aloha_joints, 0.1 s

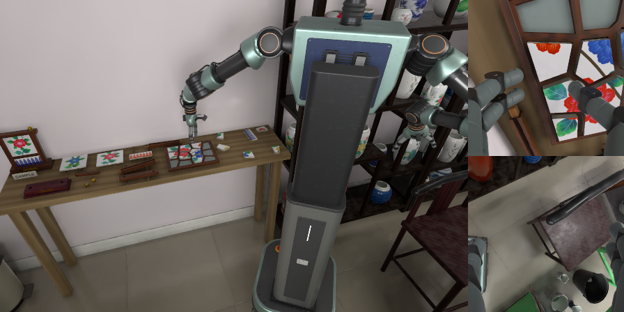R joints -52 52 140 0 -71 127, 273 -381 208, 40 -28 -87, 9 -94 34, 126, tips 0 -75 146, 12 74 147, -12 74 147. L joints -15 56 58 67 -63 -14, 258 663 70, -5 -1 -100, -96 -27 5, 47, tips 0 33 145, 12 -32 146, -12 -31 146. Torso joints 902. Base. Camera -965 66 946, 77 23 -60, 28 -96 0
[-0.255, 0.981, 1.010, 1.169, -1.096, -0.250, 0.37, 0.000, 0.033, 0.145, 0.012, -0.032, 0.146, -0.012, -0.031, 0.146, -0.905, 0.902, 2.440, 0.001, -1.239, 2.215, 1.00, 0.000, -0.075, 0.146, 0.012, 0.074, 0.147, -0.012, 0.074, 0.147, 0.902, 0.000, 0.000, 0.000]

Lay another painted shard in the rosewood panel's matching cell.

[-0.190, 0.927, 1.092, 1.038, -1.146, -0.524, 0.34, 0.000, 0.030, 0.145, 0.012, -0.029, 0.146, -0.012, -0.028, 0.147, -0.906, 0.902, 2.441, 0.000, -1.239, 2.216, 1.00, 0.000, -0.075, 0.146, 0.012, 0.074, 0.147, -0.012, 0.074, 0.147, 0.902, 0.000, 0.000, 0.000]
